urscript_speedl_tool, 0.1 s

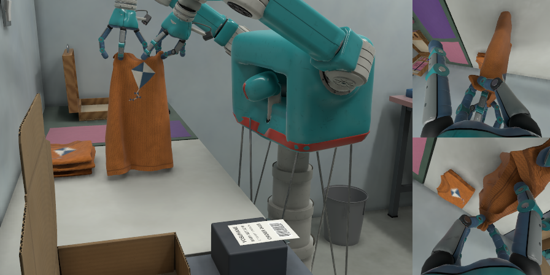R -235 140 1259, -14 99 -3, 15 -1 -99, 2, tips 0 1 121, 75 0 122, 0 17 120, -40 0 123. L -120 141 1282, -45 85 28, 67 53 -53, 1, tips 0 0 122, 83 0 119, 0 -14 125, -76 0 121. Base. Camera 484, 0 28 96, 100 0 0

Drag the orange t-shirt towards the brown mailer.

speedl(in_tool([0.010, 0.033, 0.032, -0.04, 0.00, 0.00]), a=5) # right
rq_move(255) # right
set_thumb([0.000, 0.000, 0.000]) # right
set_index([0.000, 0.000, 0.000]) # right
set_middle([0.000, 0.000, 0.000]) # right
set_ring([0.000, 0.000, 0.000]) # right
speedl(in_tool([-0.021, 0.038, 0.016, -0.06, 0.00, 0.01]), a=5) # left
rq_move(255) # left
set_thumb([0.000, 0.000, 0.000]) # left
set_index([0.000, 0.000, 0.000]) # left
set_middle([0.000, 0.000, 0.000]) # left
set_ring([0.000, 0.000, 0.000]) # left
set_base([0.000, 0.000, 0.00])
